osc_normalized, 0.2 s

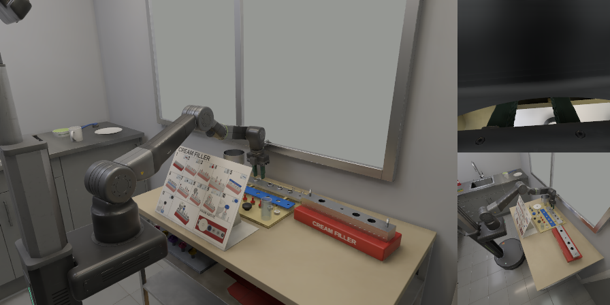R 840 69 41, 12 1 -99, 4 -100 0, 37. Base. Camera -286 -921 665, 65 70 -32, 73 -69 -2

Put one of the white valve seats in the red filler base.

[0.001, 0.002, -0.053, 0.000, 0.000, 0.000, 0.32, 0.000, 0.000, 0.000]
